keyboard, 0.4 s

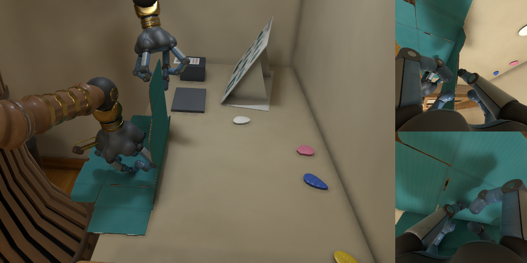R -173 671 848, 17 97 18, 36 -23 90, 11, tips 0 4 176, 34 0 132, 0 34 132, -34 0 132. L -91 495 1065, 23 90 -38, 44 25 86, 14, tips 0 -1 179, 34 0 132, 0 -34 132, -34 0 132. Base. Camera 689, 2 53 85, 100 -3 0

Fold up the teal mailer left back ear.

R> z25 thumb 0 -3 1 L> d85 f16 s6 k4 e1 j4 x2 thumb 0 1 0
